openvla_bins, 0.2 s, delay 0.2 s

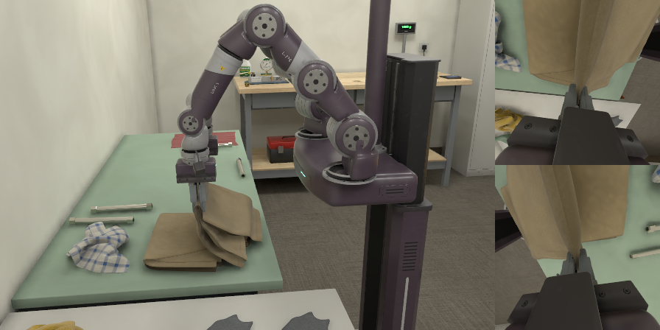R -133 36 1313, 2 95 32, -100 3 -3, 11. L -123 104 1115, 4 94 33, 100 -4 2, 9. Base. Camera 759, -2 -95 -32

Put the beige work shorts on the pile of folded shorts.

119 136 130 128 128 127 19 118 136 130 129 128 128 16 128 128 128
